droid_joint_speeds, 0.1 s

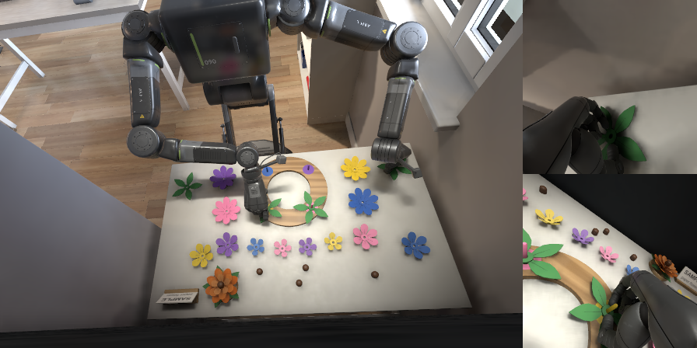R joints 62 7 -98 89 -160 75 -81, 449 82 13, 4 10 -99, 100 -1 4, 6, tips 18 31 106, 19 60 108, 6 43 70, -10 41 62, -22 40 56. L joints 50 71 -80 88 56 -92 151, 318 553 0, 0 0 -100, 58 -81 0, 15, tips 17 -26 106, 17 -68 108, 6 -43 74, -10 -40 66, -22 -39 59. Torso joints 311. Base. Camera 786 154 868, -49 -8 -87, 4 99 -12

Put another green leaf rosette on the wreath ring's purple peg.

[0.00, 0.00, 0.00, 0.00, 0.00, 0.00, 0.00, 0.96, 0.000, 0.000, 0.000, 0.000, 0.000, 0.000, 0.000, 0.000, 0.000, 0.000, 0.000, 0.000, 0.000, 0.000, 0.000, 0.00, 0.00, 0.00, 0.00, 0.00, 0.00, 0.00, 0.85, -0.001, -0.031, 0.001, -0.003, 0.029, -0.006, 0.000, 0.000, 0.000, 0.000, 0.000, 0.000, 0.000, 0.000, 0.000, 0.000, 0.000, 0.000, 0.00]
